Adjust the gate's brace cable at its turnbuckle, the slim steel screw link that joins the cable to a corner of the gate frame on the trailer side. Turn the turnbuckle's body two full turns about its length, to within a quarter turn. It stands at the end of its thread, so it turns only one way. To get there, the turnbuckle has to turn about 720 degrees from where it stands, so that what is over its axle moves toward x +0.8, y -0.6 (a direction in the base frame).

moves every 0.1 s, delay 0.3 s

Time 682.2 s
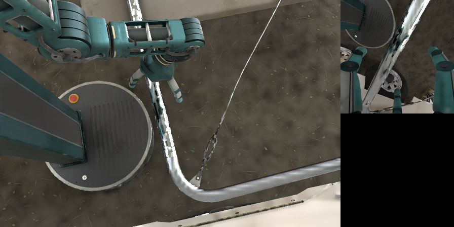C577 R493704325500600500598500521148t500416653i573542653m427542653e452619316

hold
R500498497500498497500t500506500i495497500m505497500
R501495493499495493500t500512500i490494500m510494500
R502489487498493489500t500511500i490494500m510494500
R503483483497490486500t500509500i491495500m509495500
R502478480495489485500t500506500i491495500m509495500
R503474479494488485500t500505500i491495500m509495500
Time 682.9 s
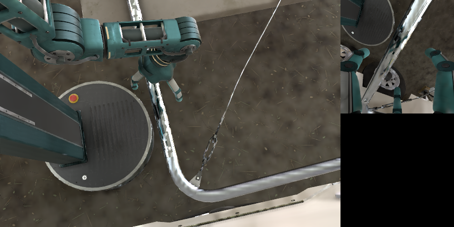C577 R494702323508600499596492526130t500427653i564537653m437537653e446620314

R504472478492487486500t500505500i491495500m509495500
R506471477490487487500t500507500i491495500m509495500
R508471476488487489500t500508500i491495500m509495500
R510473475487487492500t500508500i490494500m510494500
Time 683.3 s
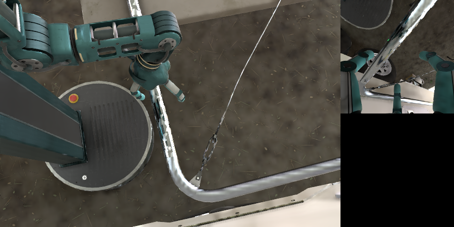C577 R496691314529595495587476543109t500434653i553531653m447531653e431621311

R513477476486487495500t500508500i491495500m509495500
R516482477484488498500t500508500i496498500m504498500
R520487478483488502500t500508500i496498500m504498500
R522492480483489505500t500509500
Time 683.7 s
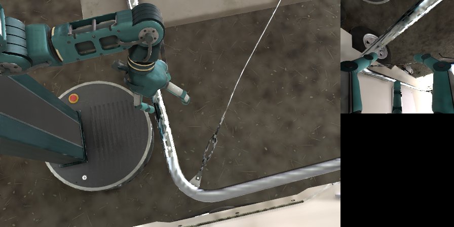C577 R500680304542590486573475563085t500444653i542524653m458524653e425621310

R525496482484490507500t500503500i493496499m507496499
R526498484485491509500t500513497i481489495m519489495
R528499485485492510500t500504499i497498499m503498499
R528499487485492511500t500501500i506503501m494503501
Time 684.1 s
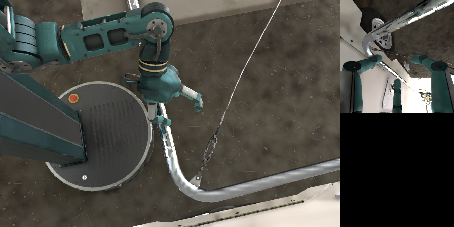C577 R511676294539587471561499579070t500453653i536521652m464521652e432621311

R529499489486493513500t500496501
R529497491487493514500
R527495492489494513500
R521495494491495511500
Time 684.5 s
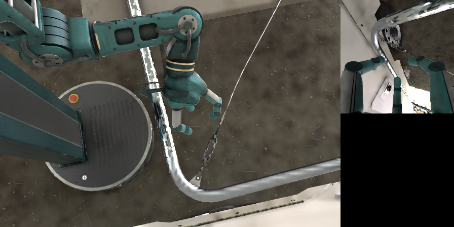C577 R520676289530586459552522583067t500457652i536521652m464521652e448620315

R514496496494497507500
hold
hold
hold
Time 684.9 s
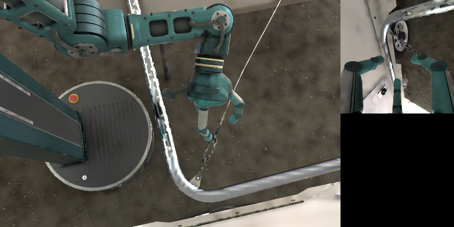C577 R529674286520584449541540582071t500456652i538522653m462522653e462616317

hold
R500501500
R500505500e500504500
R500511500e500511500
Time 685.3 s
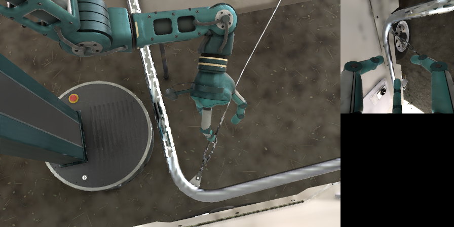C577 R529674286520584449541540582071t500456652i538522653m462522653e462616317

R500518500e500518500
R500524500e501521500
R500527500e502521500
R500524500e501521500
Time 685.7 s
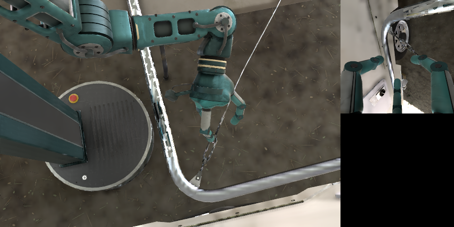C577 R529679286520584449541540582071t500456652i538522653m462522653e463620317

R501521500e500521500
R500520500e500522500
R500522500e500522500
R500521500e500522500
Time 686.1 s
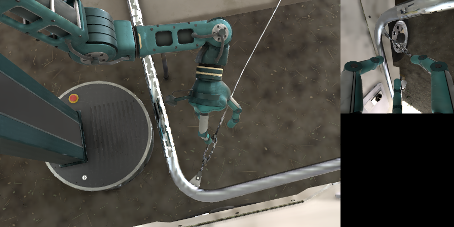C577 R529688286520584449541540582071t500456652i538522653m462522653e463628317

R500521500e500522500
R500520500e500522500
R500520500e500522500
R500516500e499522500
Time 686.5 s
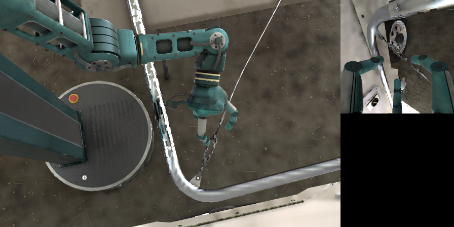C577 R529698286520584449541540582071t500456652i538522653m462522653e463637317

R500509500e498516500
R500503500
hold
hold
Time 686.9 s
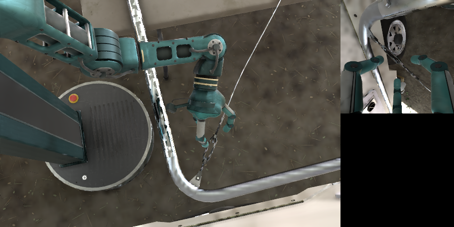C577 R529703286520584449541540582071t500456652i538522653m462522653e462646317

hold
R500502500
R498507499
R496514498
R496520499
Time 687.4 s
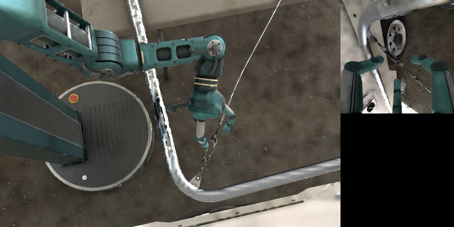C577 R529704286520584449541540582071t500456652i538522653m462522653e462646317

R499523500500499500500
R501521500
R500518500500499500500
R499515500501495499500
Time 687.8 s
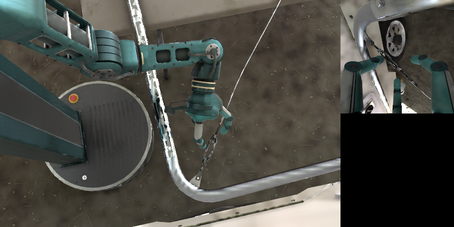C577 R528710285520584449541540582071t500456652i538522653m462522653e464645318

R499512500501490499500
R499508499501488499500
R501503498500490499500
R501499498500492500500
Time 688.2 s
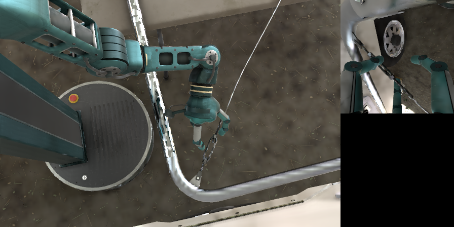C577 R528717285523584451537540584071t500456652i538522653m462522653e463646317

R502495499499494501500
R502492499499495501500
R504491499498494500500t500497501
R503493499498493501500m502499500
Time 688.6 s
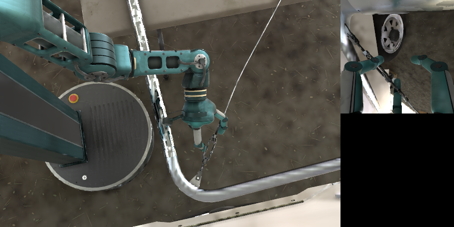C577 R528718285529584454525539588071t500457652i538522653m461523653e457648316

R502494499499493501500
R502496498499492500500t500498500m502499499
R502498498499491500500
R503499498500491500500m503498499
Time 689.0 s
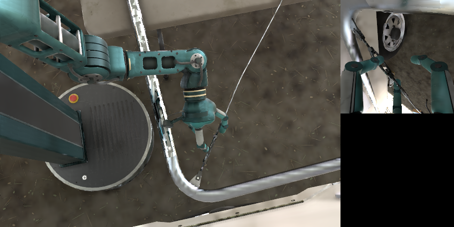C577 R529715284531584455518542589072t500456653i538522653m461523653e454649315

R503499498500492500500t500497500
R504500499500493499500t500496501
R504501500500494499500t500494501
R505501500500494499500m505497500
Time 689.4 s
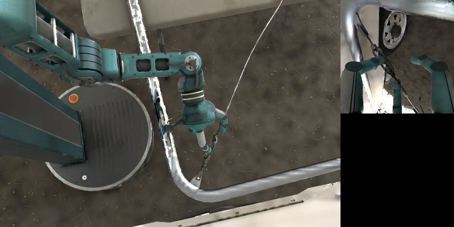C577 R530715283536584459508541591071t500458652i538522653m460523652e450650314

Rt500499500m501499500
R499501500500499501500t500502500m499500500
R499499501500501501500
R498497502499505501500t500503500
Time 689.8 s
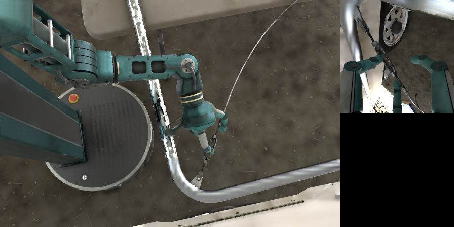C577 R531715283539583460504541591073t500453653i538522653m463521652e448650314

R498495502499508501500
R498494503499511501500t500501500
R498495503499512501500
R499497503499508500500
